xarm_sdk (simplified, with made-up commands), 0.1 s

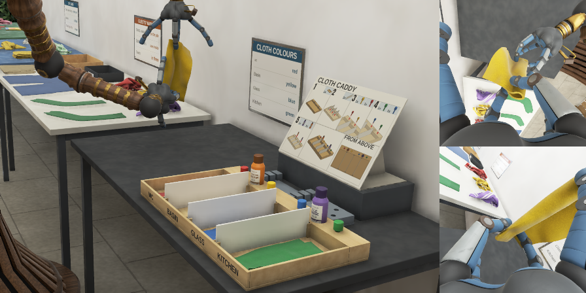R 696 29 1022, 56 83 0, 83 -56 0, 21, tips 0 -16 179, 141 0 160, 0 24 180, -139 0 161. L 739 14 1214, 0 0 -100, -50 -87 0, 0, tips 0 4 175, 140 0 161, -1 -15 178, -139 0 161. Base. Camera -271 -2202 1521, 46 84 -29, 88 -48 3
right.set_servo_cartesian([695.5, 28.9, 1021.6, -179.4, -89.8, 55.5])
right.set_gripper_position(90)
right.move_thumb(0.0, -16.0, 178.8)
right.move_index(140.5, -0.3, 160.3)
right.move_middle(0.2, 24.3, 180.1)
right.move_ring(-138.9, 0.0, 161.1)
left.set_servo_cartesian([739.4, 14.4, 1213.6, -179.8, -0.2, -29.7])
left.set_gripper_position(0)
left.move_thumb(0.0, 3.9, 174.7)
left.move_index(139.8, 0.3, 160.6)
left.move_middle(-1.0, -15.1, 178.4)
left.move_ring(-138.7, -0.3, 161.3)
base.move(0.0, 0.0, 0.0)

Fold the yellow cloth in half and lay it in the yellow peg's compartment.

right.set_gripper_position(7)
right.move_thumb(0.0, -2.0, 172.7)
right.move_index(140.1, -0.3, 159.9)
right.move_middle(0.2, 14.8, 176.6)
right.move_ring(-140.0, 0.0, 160.1)
left.set_servo_cartesian([739.3, 14.4, 1213.7, -179.8, -0.2, -29.8])
left.move_thumb(0.0, -2.8, 170.0)
left.move_index(140.6, 0.3, 160.0)
left.move_middle(0.1, -1.6, 171.2)
left.move_ring(-140.0, -0.3, 160.1)
